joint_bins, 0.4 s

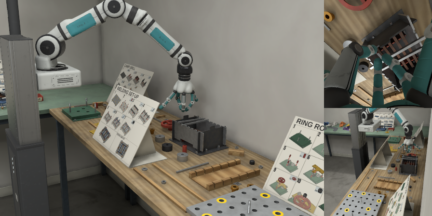R joints 30 53 79 6 49 55, 620 -295 162, 3 8 -100, 3 -100 -7, 15, tips 0 -16 147, 113 -36 129, 9 13 146, -9 12 146, -111 -36 131. Torso joints 865. Base. Camera -389 -1731 654, 50 82 -27, 85 -52 1

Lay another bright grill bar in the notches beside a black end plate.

106 98 185 130 99 146 26 128 128 128 128 128 128 128 128 128 128 128 128 128 128 128 128 128 128 128
